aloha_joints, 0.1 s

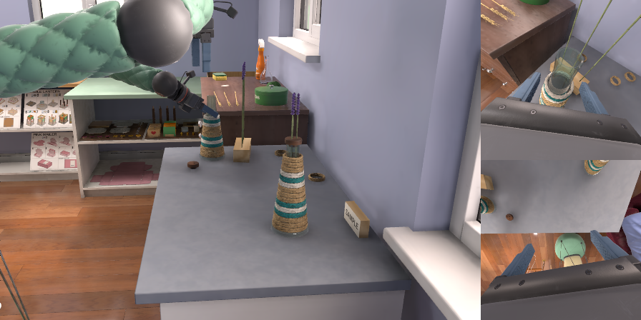R joints 104 28 -85 99 -76 99 -107, 740 -2 413, 0 0 -100, 0 -100 0, 110. L joints 88 65 -99 112 28 -61 -98, 866 420 180, 80 19 -57, 23 -97 0, 76. Torso joints 627. Base. Camera 462 -1205 574, 29 90 -33, 95 -31 0
[1.529, 1.133, -1.733, 1.958, 0.496, -1.060, -1.711, 0.69, 1.810, 0.490, -1.476, 1.736, -1.333, 1.735, -1.866, 1.00, 0.627, 0.000, 0.000, 0.000]

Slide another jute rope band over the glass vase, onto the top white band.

[1.549, 1.157, -1.717, 2.047, 0.512, -1.130, -1.706, 0.69, 1.810, 0.491, -1.476, 1.736, -1.333, 1.735, -1.866, 1.00, 0.627, 0.000, 0.000, 0.000]
